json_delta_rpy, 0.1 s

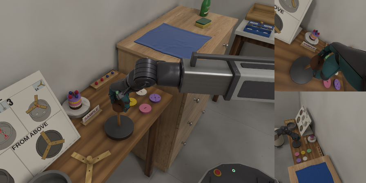R 725 122 933, 0 0 -100, 88 -47 0, 49, tips 15 14 122, 24 78 123, 6 77 123, -8 28 65, -17 31 57. Base. Camera 486 648 1495, 23 -72 -65, -94 -33 3

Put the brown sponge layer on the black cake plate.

{"arm": {"position": {"x": 0.2, "y": 3.9, "z": -5.4}, "grip": 0.37}}
